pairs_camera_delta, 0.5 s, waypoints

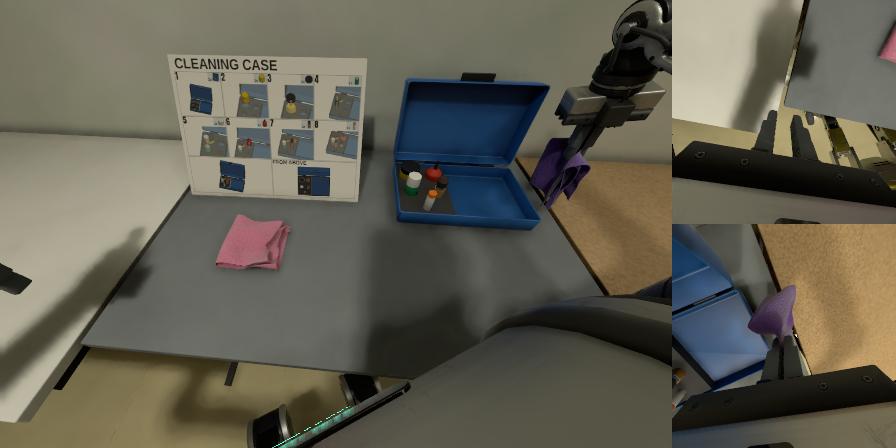R 479 -144 479, 21 64 74, 95 4 -30, 4. L -420 74 301, 0 64 76, 100 7 -6, 20. Base. Head -23 50. Camera 1200, 0 -64 -77

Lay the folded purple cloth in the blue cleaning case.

R: position x=-114 y=+44 z=+68 rotation rx=-1.6 ry=-5.3 rz=-5.6 grip=+1 | L: position x=+0 y=+0 z=+0 | base forward=+0 left=+0 turn_left=+0.0
